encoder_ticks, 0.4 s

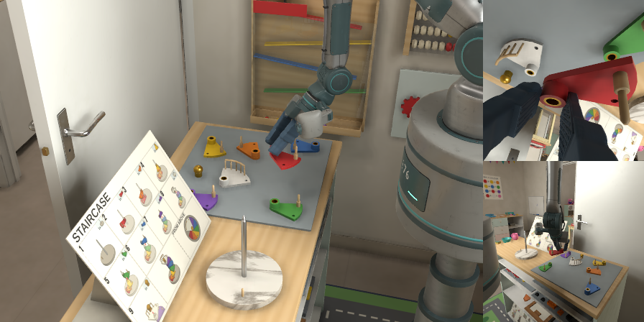R joints 54 58 124 -58 -40 -2, 416 -298 154, 63 7 -77, -10 99 1, 25. Torso joints 391. Base. Camera 711 1055 1044, -12 -82 -56, -99 15 -1
2662,2705,3464,1385,1588,2026,25,391,0,0,2048

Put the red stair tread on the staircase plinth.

2462,2627,3596,1681,1534,1999,0,391,0,0,2048
